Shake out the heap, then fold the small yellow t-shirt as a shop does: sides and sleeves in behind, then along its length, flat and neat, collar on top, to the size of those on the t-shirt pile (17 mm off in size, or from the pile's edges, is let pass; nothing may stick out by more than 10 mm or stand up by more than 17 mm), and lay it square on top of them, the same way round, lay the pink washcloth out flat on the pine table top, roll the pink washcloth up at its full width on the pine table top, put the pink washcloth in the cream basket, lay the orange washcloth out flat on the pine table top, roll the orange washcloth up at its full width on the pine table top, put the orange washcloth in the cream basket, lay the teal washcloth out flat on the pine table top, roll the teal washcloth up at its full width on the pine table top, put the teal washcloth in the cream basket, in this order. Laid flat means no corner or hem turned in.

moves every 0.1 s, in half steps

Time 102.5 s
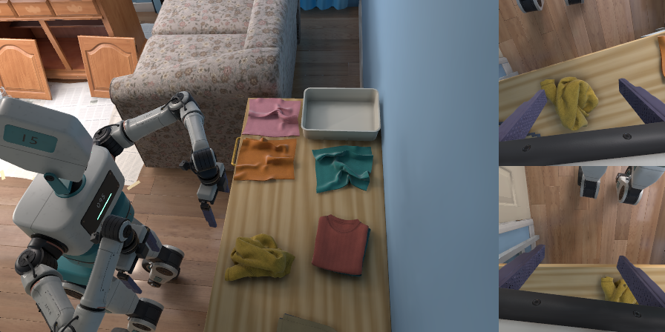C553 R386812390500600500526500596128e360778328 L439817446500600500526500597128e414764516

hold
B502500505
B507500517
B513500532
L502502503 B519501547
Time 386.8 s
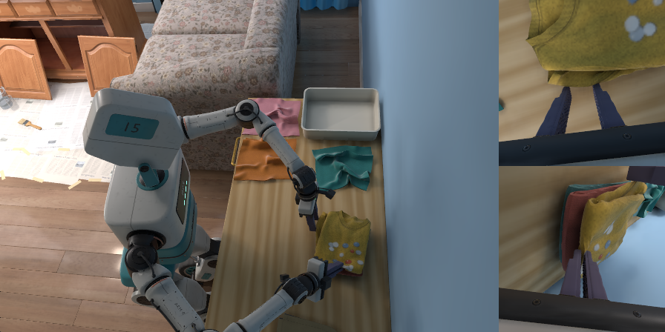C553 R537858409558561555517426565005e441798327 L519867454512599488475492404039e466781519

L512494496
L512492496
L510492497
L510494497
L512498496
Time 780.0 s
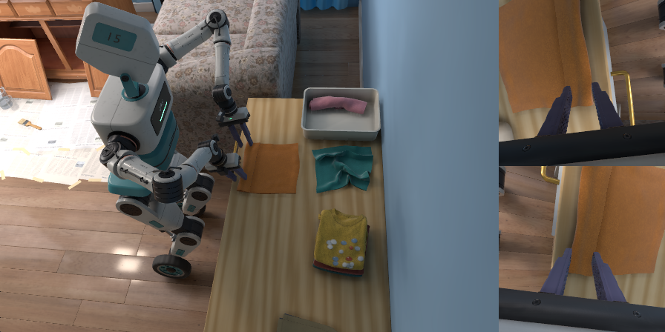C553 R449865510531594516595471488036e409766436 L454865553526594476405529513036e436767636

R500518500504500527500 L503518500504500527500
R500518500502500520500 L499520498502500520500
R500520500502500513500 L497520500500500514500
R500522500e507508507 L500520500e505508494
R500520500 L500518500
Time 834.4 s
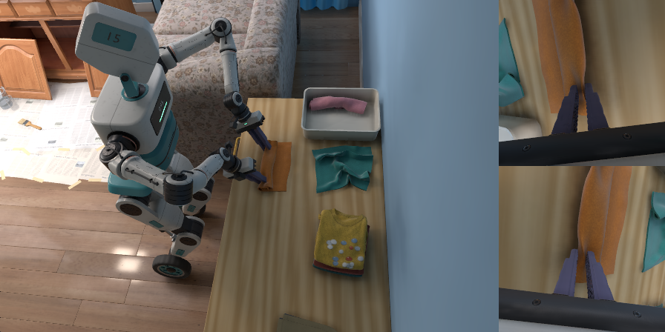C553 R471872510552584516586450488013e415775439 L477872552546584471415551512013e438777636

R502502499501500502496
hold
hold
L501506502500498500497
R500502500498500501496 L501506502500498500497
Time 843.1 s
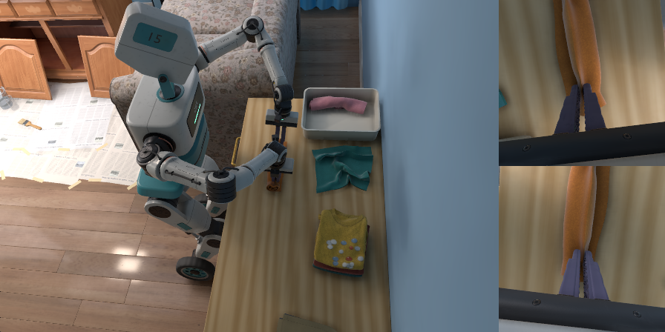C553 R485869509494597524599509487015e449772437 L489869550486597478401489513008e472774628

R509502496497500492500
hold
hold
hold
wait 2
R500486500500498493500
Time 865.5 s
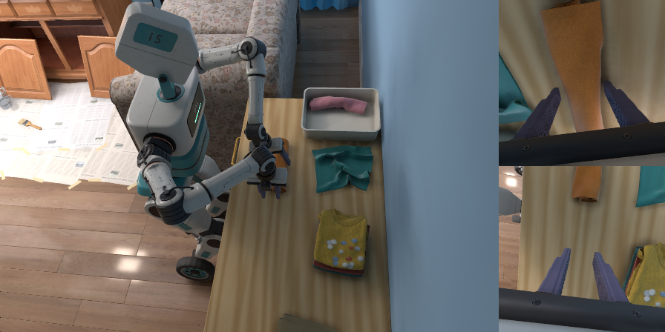C553 R482830464502599514599500486040e417760414 L489871529528595514404526513077e472762580

hold
hold
hold
L501502502500500500475
L501504502
hold
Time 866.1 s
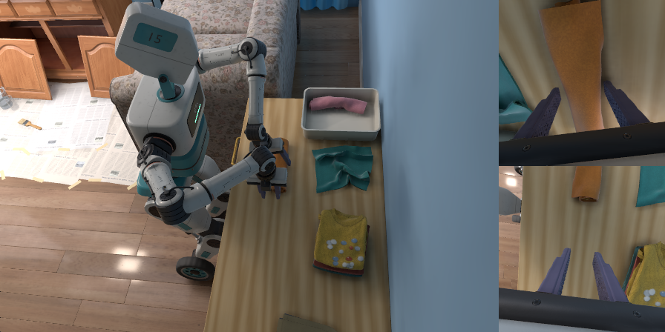C553 R482830464502599514599500486040e417760414 L489871529528595514404526513077e472762580

L500504500
hold
hold
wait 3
L500502500500500500490
L500502500500500500490
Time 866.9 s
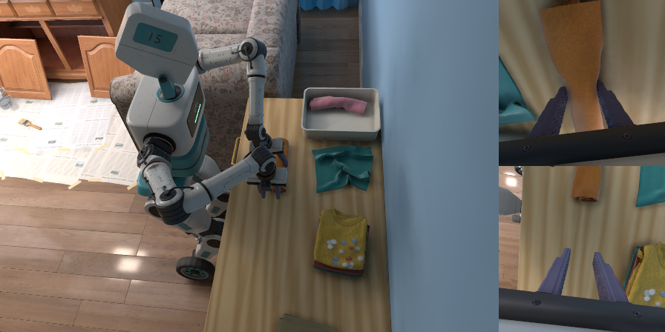C553 R482830464502599514599500486040e417760414 L489872529528595514404526513052e472762580

L500504500500500500490
hold
L500502500500498500490
L499500498500500500490
hold
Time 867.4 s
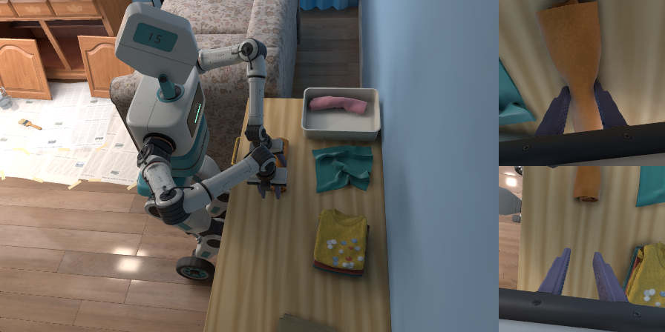C553 R482830464502599514599500486040e417760414 L489872529528595514404526513042e472763580

L500500500
hold
hold
L500500500500498500497
hold
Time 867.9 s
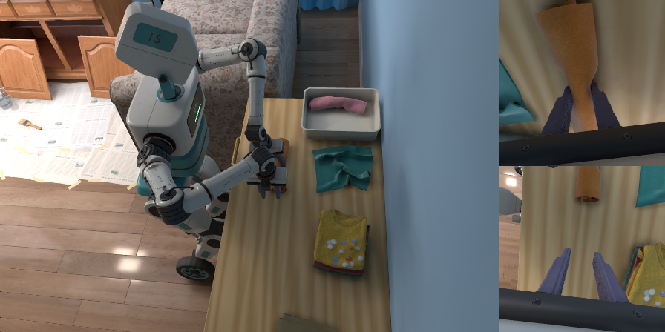C553 R482830464502599514599500486040e417760414 L489872529528595514404526512031e472763580

hold
hold
L500502500500502500496
hold
L500502500501502502496
hold
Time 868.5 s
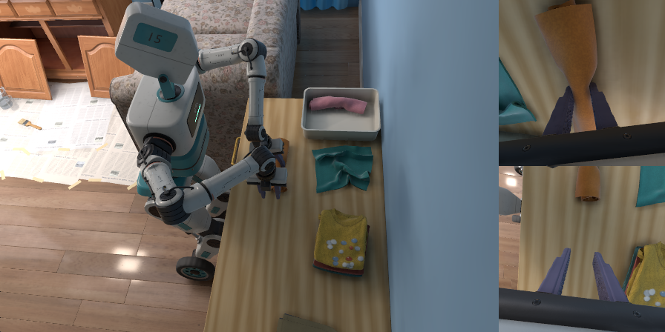C553 R482830464502599514599500486040e417760414 L489872529528595514404526513027e472763580

L500504500500500500496
hold
hold
hold
L500492500500500500496
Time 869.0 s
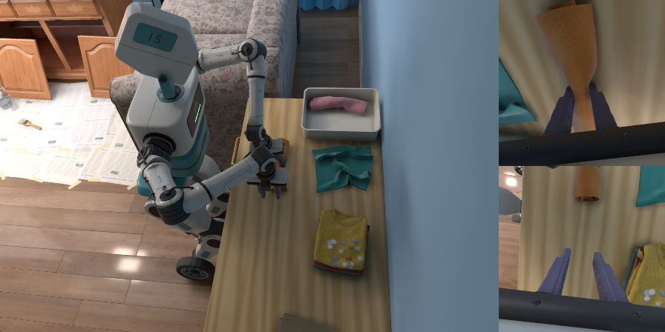C553 R482830464502599514599500486040e417760414 L489872529528595514404526513026e472763580

L498480501
L498466501500502503496
L501454502
L502446503500504500496
L502442506500508500500e487462524
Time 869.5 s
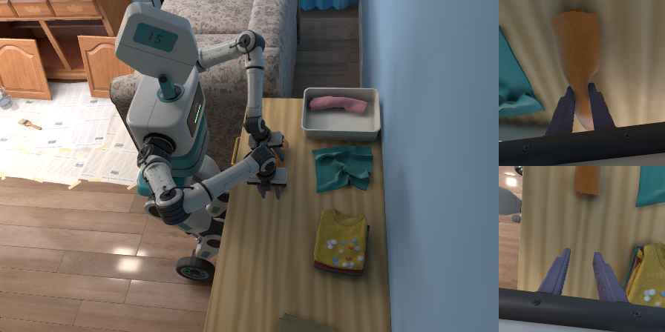C553 R482830464502599514599500486040e417760414 L489861530528595513405526516023e471757584

L505440511501512502506
L512442516501516502500
L516446523500520503500
L520448528501520502500
L523452528501522502500
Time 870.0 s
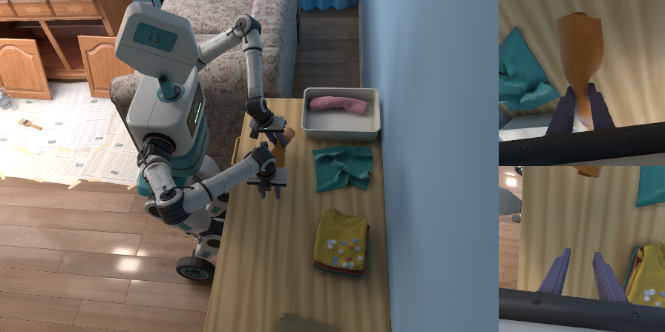C553 R482830464502599514599500486040e417760414 L492847535528596509408524530023e468749596

L524458527501522502506
L525462529502524503500
L530466528502526503500
L533472528501526502500
L531478527501522502500
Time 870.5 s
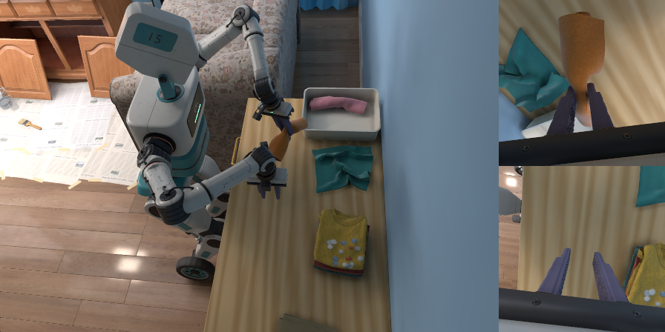C553 R482830464502599514599500486040e417760414 L501836543527596503418522553021e467748610

L527484520501516502500
L518490514501512502500
L510496507
L504498502
hold
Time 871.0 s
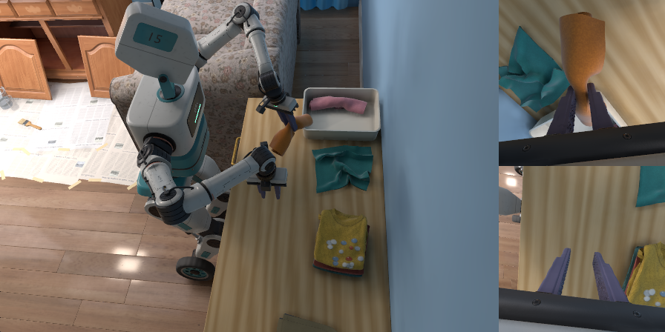C553 R482830464502599514599500486040e417760414 L504834546526596501422521559021e466749615

hold
L500500500500502500500
hold
hold
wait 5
L506496505500506500500
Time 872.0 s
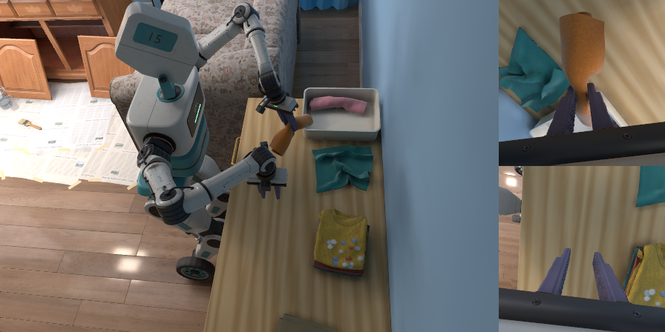C553 R482830464502599514599500486040e417760414 L504834546527596501423521560021e466749615

L515492511500512500500
L526492516500518500500e497502520
L535492522500522500500
L541492527500526500500
L544494530500530500500
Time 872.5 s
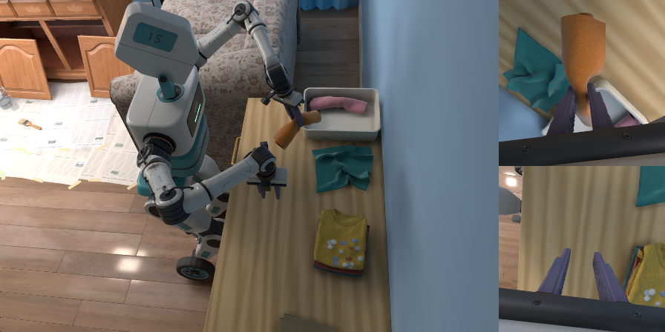C553 R482830464502599514599500486040e417760414 L512832551526596496435521573021e466752621

L546496531502532499500
L548496530500530497500
L548498530500530500500
L548500530500532500500
L548500530500532500500
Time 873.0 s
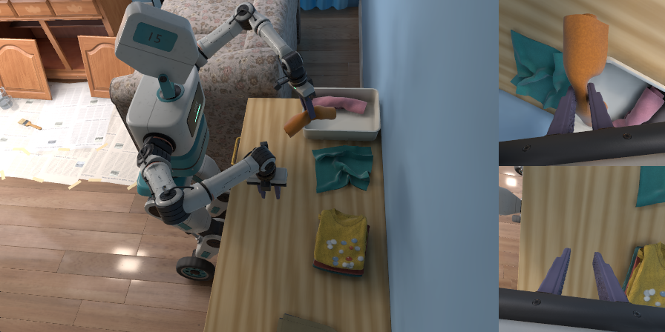C553 R482830464502599514599500486040e417760414 L525831559524596489459521589020e467758628

L548500530500530497500
L545502529500530497500
L545502529500530500500
L545506529500532500500
L546508526499532498500
